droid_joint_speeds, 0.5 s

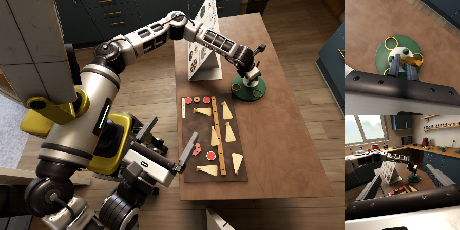R joints 38 32 -15 144 -102 60 -1, 332 -22 412, 32 94 -7, 94 -31 14, 110. L joints 81 52 -94 73 -120 62 65, 601 417 100, 41 27 -87, 56 -83 0, 15. Torso joints 475. Base. Camera 412 -161 793, -21 41 -89, 97 19 -14

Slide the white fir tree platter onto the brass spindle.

[0.00, 0.00, 0.00, 0.00, 0.00, 0.00, 0.00, 0.00, -0.03, -0.02, -0.01, -0.02, -0.02, -0.04, 0.02, 0.73, 0.000, 0.000, 0.000, 0.000]
